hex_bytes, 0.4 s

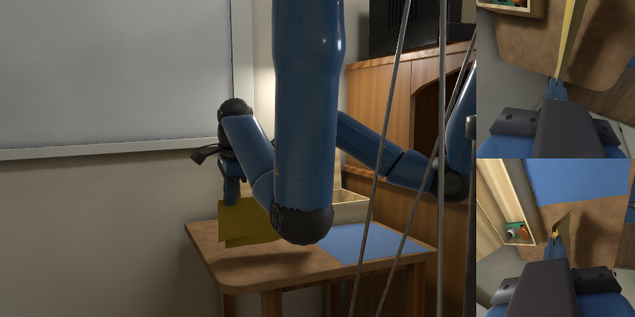R 153 236 970, -10 94 33, 26 34 -90, 2. L -28 235 919, -9 94 32, 26 34 -91, 2. Base. Camera 1107, 0 14 99, 100 3 0

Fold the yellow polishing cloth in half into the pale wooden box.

8447DA7FB80C7FE800FFF8407DB7FB815802800FFF800800800
